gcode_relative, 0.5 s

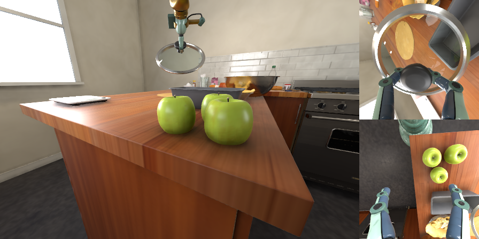R 357 27 1140, 0 0 -100, 0 100 0, 83, tips 0 -50 96, 0 49 97. L 542 285 1114, 66 35 -67, -59 -32 -74, 17, tips 0 13 93, 0 -15 95. Camera 117 48 1008, 83 48 -29, 50 -87 0

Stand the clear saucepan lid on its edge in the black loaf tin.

T2 G91 G1 X21.8 Y-46.8 Z-6.8 A4.4 B-9.2 C-18.8 S1.9
